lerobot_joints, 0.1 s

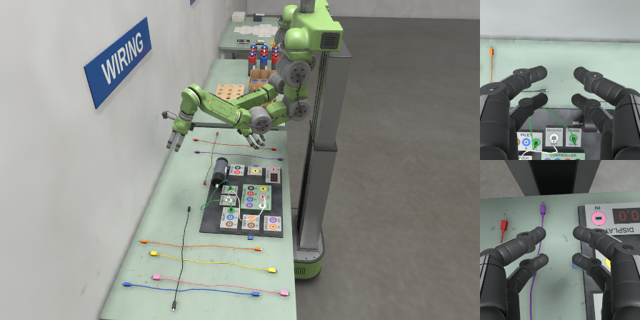R joints -36 -39 87 37 86 -150 14, 202 9 935, -62 1 -79, 3 100 0, 30, tips 18 -23 147, 18 23 146, -18 23 147, -18 -23 147. L joints 20 -10 72 63 53 -128 119, 567 336 1122, 41 0 -91, 0 -100 0, 29, tips 18 23 147, 18 -23 147, -18 -23 147, -18 23 147. Torso joints 833. Base. Camera 186 1516 1925, 7 -80 -59, -100 -8 0
{"right_j1.pos": -36.3, "right_j2.pos": -39.2, "right_j3.pos": 86.6, "right_j4.pos": 36.5, "right_j5.pos": 86.3, "right_j6.pos": -150.3, "right_j7.pos": 13.7, "right_grip.pos": 24, "right_thumb_x.pos": 18.4, "right_thumb_y.pos": -23.1, "right_thumb_z.pos": 146.5, "right_index_x.pos": 18.4, "right_index_y.pos": 22.7, "right_index_z.pos": 146.4, "right_middle_x.pos": -18.4, "right_middle_y.pos": 22.7, "right_middle_z.pos": 146.6, "right_ring_x.pos": -18.4, "right_ring_y.pos": -22.9, "right_ring_z.pos": 146.9, "left_j1.pos": 19.6, "left_j2.pos": -10.2, "left_j3.pos": 72.3, "left_j4.pos": 63.1, "left_j5.pos": 53.4, "left_j6.pos": -127.7, "left_j7.pos": 119.1, "left_grip.pos": 23, "left_thumb_x.pos": 18.4, "left_thumb_y.pos": 22.8, "left_thumb_z.pos": 146.8, "left_index_x.pos": 18.4, "left_index_y.pos": -22.7, "left_index_z.pos": 146.8, "left_middle_x.pos": -18.4, "left_middle_y.pos": -22.7, "left_middle_z.pos": 146.6, "left_ring_x.pos": -18.4, "left_ring_y.pos": 22.8, "left_ring_z.pos": 146.8, "t1.pos": 832.9, "forward.pos": 0.0, "left.pos": 0.0, "turn_left.pos": 0.0}

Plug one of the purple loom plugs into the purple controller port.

{"right_j1.pos": -33.9, "right_j2.pos": -33.9, "right_j3.pos": 82.2, "right_j4.pos": 23.4, "right_j5.pos": 94.5, "right_j6.pos": -152.8, "right_j7.pos": 11.9, "right_grip.pos": 24, "right_thumb_x.pos": 18.4, "right_thumb_y.pos": -23.2, "right_thumb_z.pos": 146.5, "right_index_x.pos": 18.4, "right_index_y.pos": 22.9, "right_index_z.pos": 146.3, "right_middle_x.pos": -18.4, "right_middle_y.pos": 22.7, "right_middle_z.pos": 146.5, "right_ring_x.pos": -18.4, "right_ring_y.pos": -23.0, "right_ring_z.pos": 146.9, "left_j1.pos": 19.6, "left_j2.pos": -10.2, "left_j3.pos": 72.4, "left_j4.pos": 63.0, "left_j5.pos": 53.4, "left_j6.pos": -127.8, "left_j7.pos": 119.1, "left_grip.pos": 23, "left_thumb_x.pos": 18.4, "left_thumb_y.pos": 22.5, "left_thumb_z.pos": 146.8, "left_index_x.pos": 18.4, "left_index_y.pos": -22.5, "left_index_z.pos": 146.7, "left_middle_x.pos": -18.4, "left_middle_y.pos": -22.8, "left_middle_z.pos": 146.6, "left_ring_x.pos": -18.4, "left_ring_y.pos": 22.7, "left_ring_z.pos": 146.8, "t1.pos": 832.8, "forward.pos": 0.0, "left.pos": 0.0, "turn_left.pos": 0.0}
